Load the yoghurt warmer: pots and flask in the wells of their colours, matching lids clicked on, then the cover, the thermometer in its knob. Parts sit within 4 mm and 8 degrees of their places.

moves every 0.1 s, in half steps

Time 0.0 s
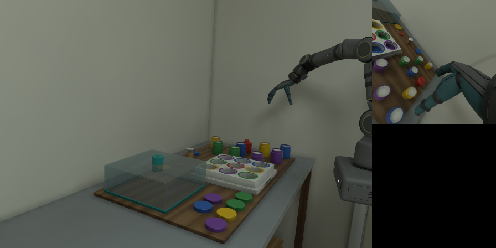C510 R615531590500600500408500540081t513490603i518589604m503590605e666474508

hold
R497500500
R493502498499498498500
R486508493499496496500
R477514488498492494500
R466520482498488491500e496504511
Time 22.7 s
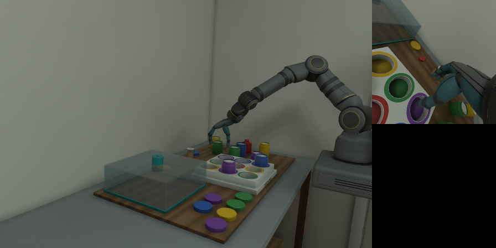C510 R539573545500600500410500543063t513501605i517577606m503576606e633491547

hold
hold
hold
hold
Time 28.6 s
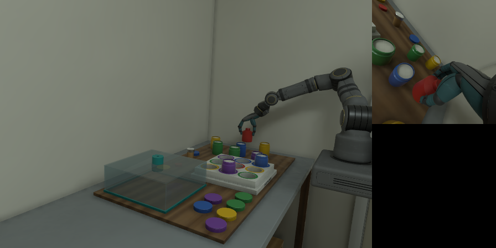C510 R583573608500600500410500543047t513507605i518566605m503567605e674500567

R458448376498482499500
R455476365498482499500
R454496359500480500500e470456464
R455508358500482500500e462460465
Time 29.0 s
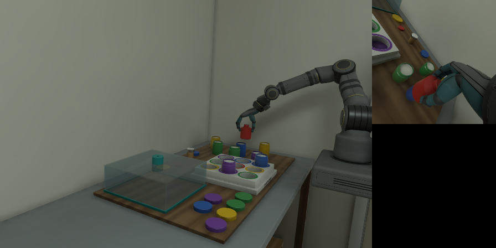C510 R576567589500600500406500534047t513507605i518566605m503567606e672492561

R455514358500482500500
R455518358499482502500
R455518358497480500500
R455518358498480499500
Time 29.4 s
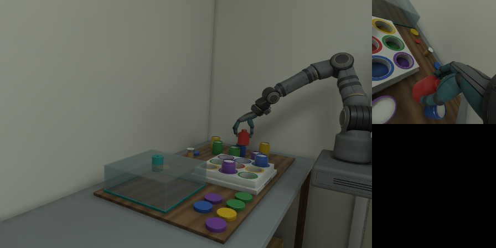C510 R569569567500600500403500525047t513507605i518566605m503567606e664486555

R454518359498480499500e431472452
R454518359500482500500e428476449
R454518359499482502500e429484451
R454518359499482502500t500521497e429490453
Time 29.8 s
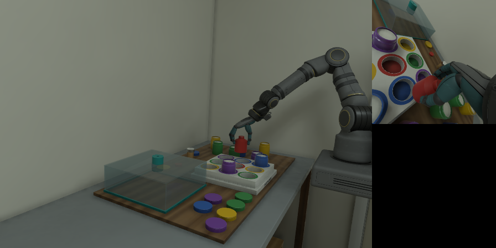C510 R561572545500600500401500515047t513507605i518566605m503567606e653482547

R456516363500482500500e431498458
R462514384500484500500e441502468
R471512410500488500500e453506478
R484510445
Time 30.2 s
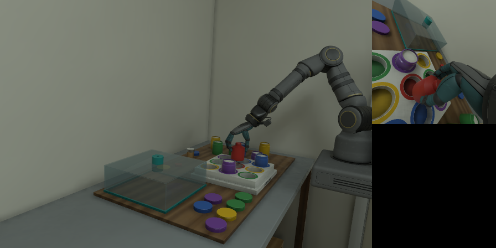C510 R555575526500600500400500507047t513507605i518566605m503567606e643482542

R492510472
R498508490
hold
R500502500
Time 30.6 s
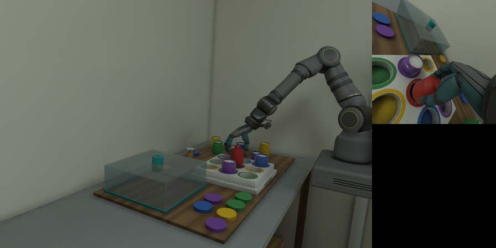C510 R554576522500600500400500505047t513507605i518566605m503567606e641483541

hold
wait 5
R502498504
hold
hold
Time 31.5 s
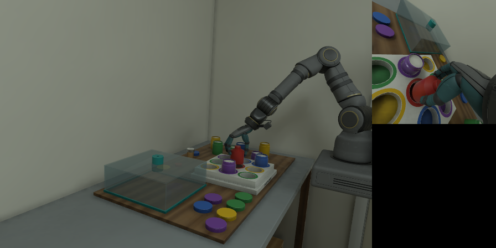C510 R554577523500600500400500505047t513507605i518566605m503567606e641483541

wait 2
R498500499
R496504499
R496508499
R497514500
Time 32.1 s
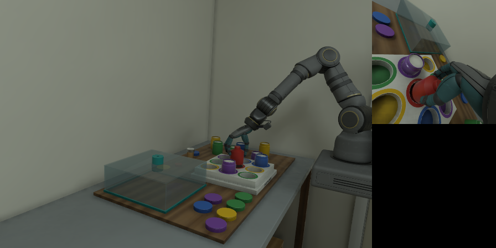C510 R553577522500600500400500505047t513507605i518566605m503567606e640483541

R498524499500498500500
R500532500
R500536500
R502536501
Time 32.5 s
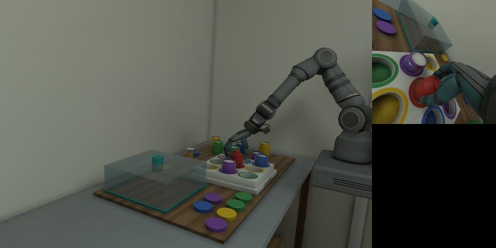C510 R553582522500600500400500505047t513507605i518566605m503567606e637484541

R500528500
R502518501t499516499i500490499m501493499
R500510503t500506500i500497500m500498500
R502506501t500499500i500501500m500501500
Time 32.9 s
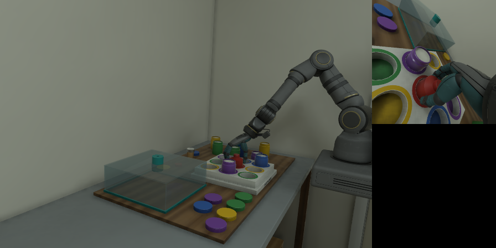C510 R553585522500600500400500504048t512507605i518566606m503568606e635486542

Rt501499500m500501500
R500498503t500499500i500502500m500502500
R500478506t500498500i500502500m500502500
R501456511t500495500i500508500m500507500
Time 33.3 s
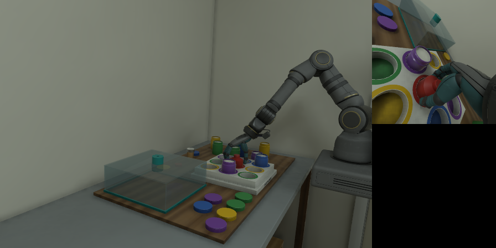C510 R553585522500600500400500504053t513504605i518569606m503570606e635486542

R509446536t500494500i500508500m500507500
R519450568t500497500
R529468605t500501500
R535484632t499500500i500503500m500503500
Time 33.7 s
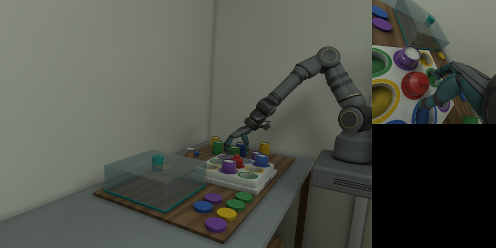C510 R555578530500600500400500505064t513500605i518576606m503576606e643483543

R538496647t500499500e573536593
R538502653t500499500e580554604
R539502656e585568603
R540504657e586578593
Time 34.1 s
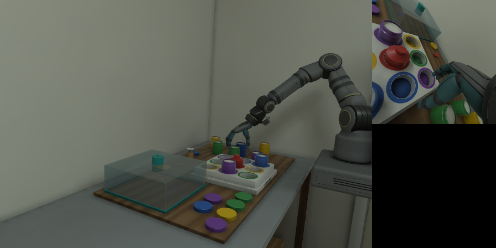C510 R561578553500600500400500505067t513499605i518579606m503579606e654489557

R540502657e582584582
R542504655e577586570
R540504654e566586558
R540508651
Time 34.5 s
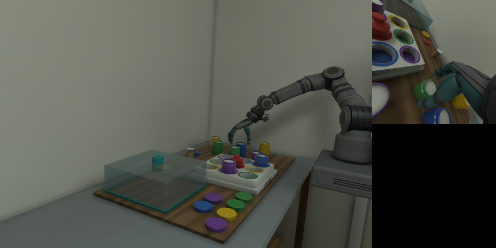C510 R568578577500600500400500505067t513499605i518579606m503579606e666502569

R535508632
R529508605
R517506567
R509504536
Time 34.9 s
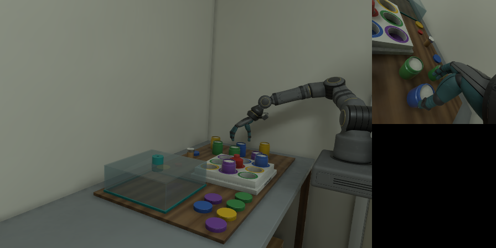C510 R573579594500600499400500505067t513499605i518579606m503579606e671512574

hold
hold
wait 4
R498498499
hold
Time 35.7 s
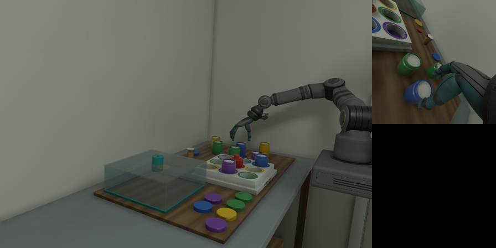C510 R573580596500600500400500505067t513499605i518579606m503579606e671513574

hold
R498500499e506514505
R498500499e514536512
Re520556517
Re519570518
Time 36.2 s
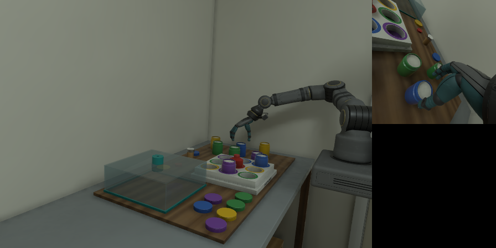C510 R573580596500600500400500505067t513499605i518579606m503579606e672516576

Re517576517
Re512568513
hold
hold
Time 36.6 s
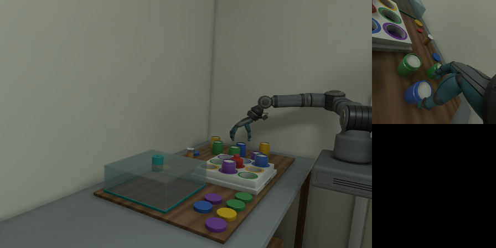C510 R573580596500600500400500505067t513499605i518579606m503579606e674527578

hold
hold
hold
R501510498
R503522497
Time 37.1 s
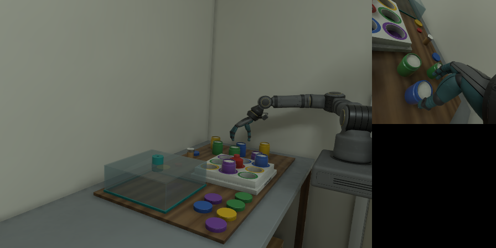C510 R573580596500600500400500505067t513499605i518579606m503579606e675528578

R504542498
R503554500t500502500i500499500m501498500
R500550500t500505500i500497500m501496500e500526503
R500534500
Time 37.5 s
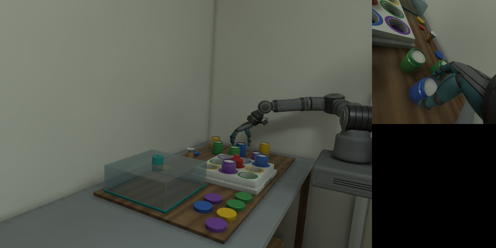C510 R573587596500600500400500505064t513501605i518578606m504577606e675530578

Rt500504500i500497500m500495500
R500506500t500504500i500497500m500495500
Rt500504500i500497500m500495500
Rt500504500i500497500m500495500
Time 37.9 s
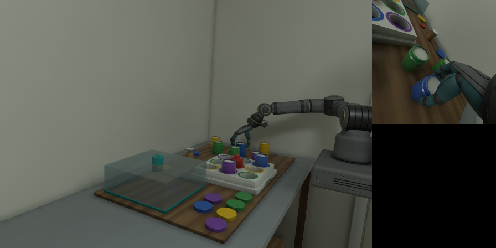C510 R573589596500600500400500505054t513506605i518574606m504571606e675532578

Rt500504500i500497500m500494500
Rt500499500i500497500m500499500
Ri500497500m500500499
Ri500496500
Ri500496500
R500498500i500496500
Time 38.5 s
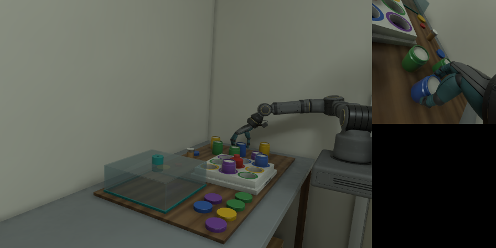C510 R573589596500600500400500505051t513505605i518568606m504570605e675532578

R500482500t500504500i500498500m500499500
R498460499t500512500i500494499m500496500
R498426490t501520498i499489498m500494499
R495400478t501521498i499487498m500493499
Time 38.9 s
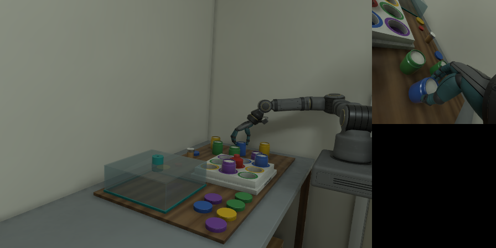C510 R573583595500600500400500505044t513511605i518566605m504568605e675530578

R493392450500498500500t501520496i499485497m500491498e506448490
R489398423t501520496m500490498e505448488
R484422395500496500500
R483450378500496500500
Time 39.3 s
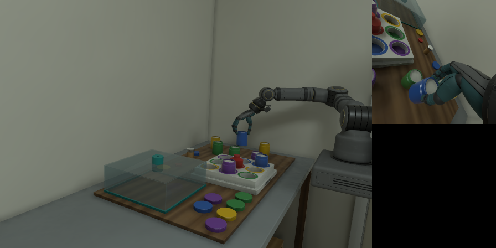C510 R571568584500600500400500504043t513510605i517564605m503566605e675521577

R480476365
R480496360499496502500e478458489
R480510360e467462490
R480518360500496500500e458466491
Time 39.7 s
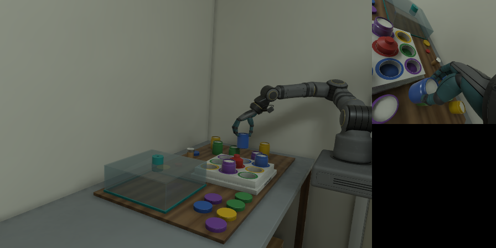C510 R568567563500600500400500502043t513510605i517564605m503566605e672514575

R480524363500496500500
R482528367500496500500
R484530389
R487530419
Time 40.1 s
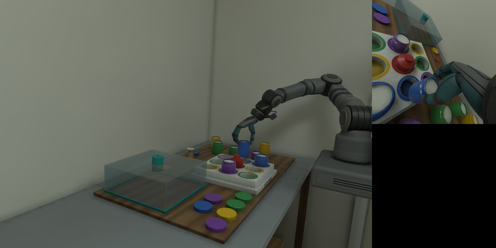C510 R565571543500600501400500500043t513510605i517564605m503566605e664508573

R493524452497498500500
R497518476
R499512492
hold
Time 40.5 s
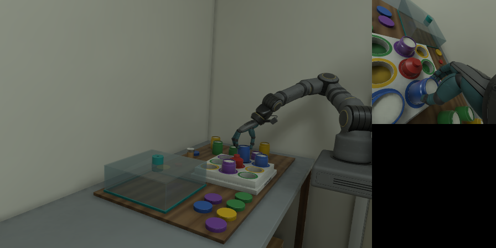C510 R564574539500600500400500500043t513510605i517564605m503566605e660507572

R500504500t500521496
hold
hold
hold
hold
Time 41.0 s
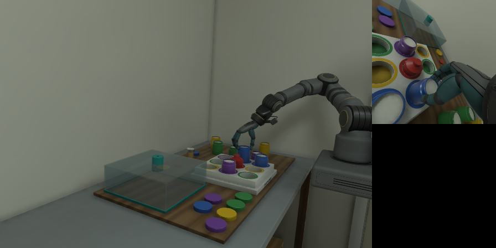C510 R564575539500600499400500499043t513510604i517564605m503566605e660508572

hold
hold
R502498501
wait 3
R496500502501500493500
R493502502499500489500
R492502501499500489500
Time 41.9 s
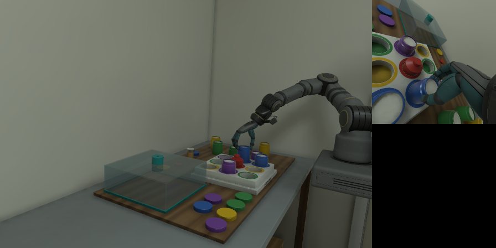C510 R564575539501600500400501499043t512510604i517564605m503566605e659508572

R494502500499500492500
R497510500
R500522500e490512505
R502532501
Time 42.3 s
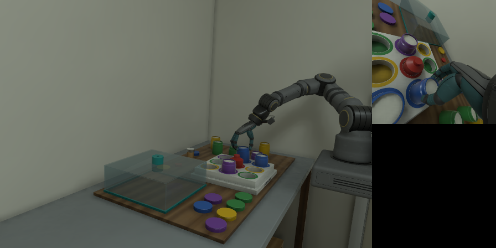C510 R563577539506600499400506499043t512510604i517564605m503566605e656508572

R500534500
R500528500
R500520500t500516498i500490499m500494499
R502514501t500506500i500497500m500498500
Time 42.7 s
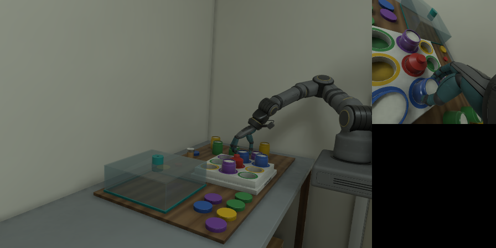C510 R563581539505600499400505499043t512510604i517564605m503566605e655510573

Rt500501500i500501500m500501500
R500512503t501500500i500503500m500502501
R500506503t500501500i500504500m500504501
R499486502t499500500i500503500m500504500
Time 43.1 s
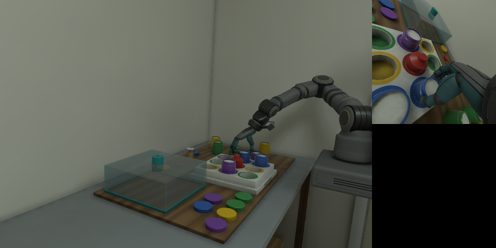C510 R563582539506600499400506499049t513506604i518566605m503568605e655510573

R500458503t499497500i500507500m500506500
R507426514t500494500i500509500m500508500
R518404531500502500500t500498500i500504500m500503500e554480495
R538416558500506503500t500495500i500506500m500506500e578492500
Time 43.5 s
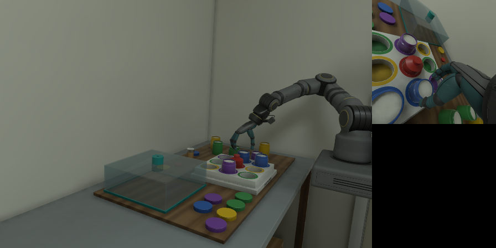C510 R564574540506600499400506500060t512502604i518574605m503575605e658507572

R557444585500508503500t500497500i500505500e598508504
R570480606500510503500e608522505
R577506617500512503500e609530501
R580520622500512503500e606536495
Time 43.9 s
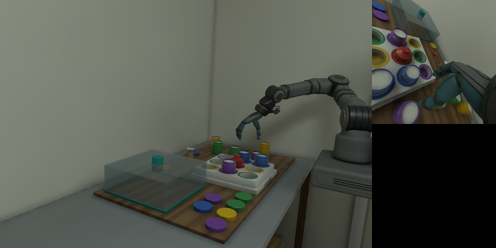C510 R573568554504600499400504504068t512499604i518579605m503579605e674510573

R580526622502512501500e601540491
R580528622502512501500e594542488
R580530622502512501500e584544484
R580530622500512503500t500501500e579544481
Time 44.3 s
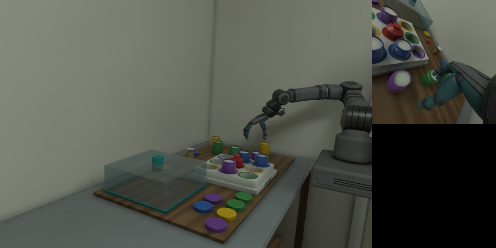C510 R586572573502600499401502511068t512499604i518579605m503579605e689516571

R580530622500512503500e569546480
R580530622502512504500e562546479
R578528618503512503500e550544482
R567528601502510501500
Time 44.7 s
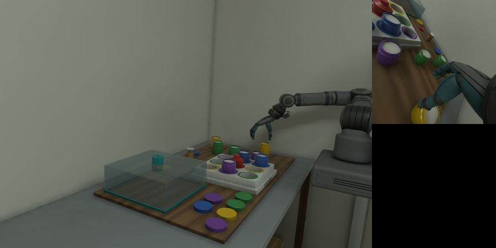C510 R598576591500600500401500517067t512500604i518579605m503579605e699523568

R552524581
R533516551500504500500
hold
hold
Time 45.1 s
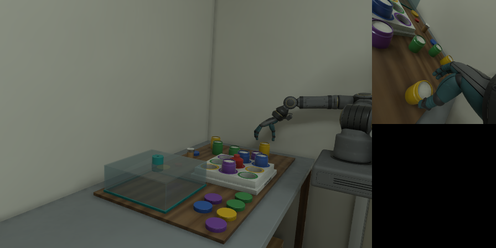C510 R605579602500600500402500520067t512500604i518579605m503579605e702527567

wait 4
R498500499
hold
R497500500
R497500500
hold
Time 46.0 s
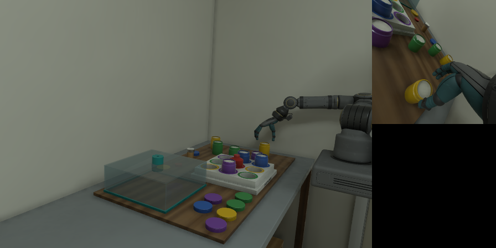C510 R605579602500600500402500520067t512500604i518579605m503579605e702527567

hold
R498510499
R500522497
R500544497
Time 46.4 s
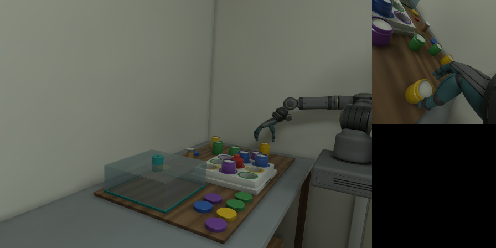C510 R605580602500600500402500520067t512500604i518579605m503579605e702527567

R498558499t500503500i500497500m500497500e499522504
R498552499t500505500i500495500m500495500e499522504
R498536499t500505500i500495500
R500518500t500505500i500495500m500495500
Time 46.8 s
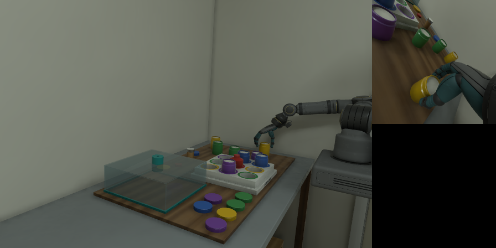C510 R605589601500600500402500520058t513504604i518574605m503575605e702530567

Rt500505500i500495500m500495500
Rt500505500i500495500m500495500
Rt500504500i500495500m500495500
Rt500499500i500495500m500498500
Rt500504500i500498500
Rt501513499i500494499m500497499
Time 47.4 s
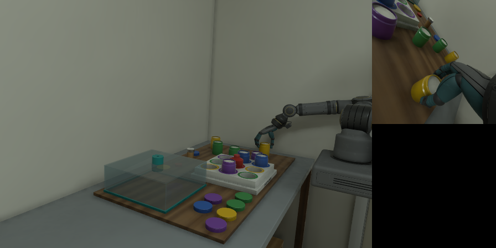C510 R605589601500600500402500520049t513508604i518568605m503570605e702530567

Rt501521498i500489499m501494499
Rt501522497i499488499m501493499
R498496499t501522496i499486498m500491498
R497482495
R493462486
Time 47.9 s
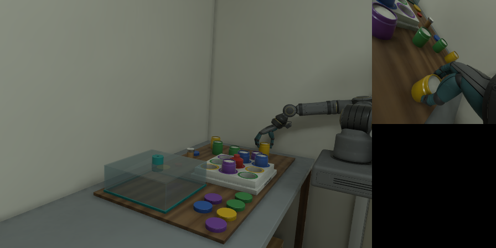C510 R605589601500600500402500520047t512509604i518568605m503569605e702530567

R483438462500496500500
R473422433500492500500e498460493
R462422405500488500500e494458495
R456430387500486500500e487458497
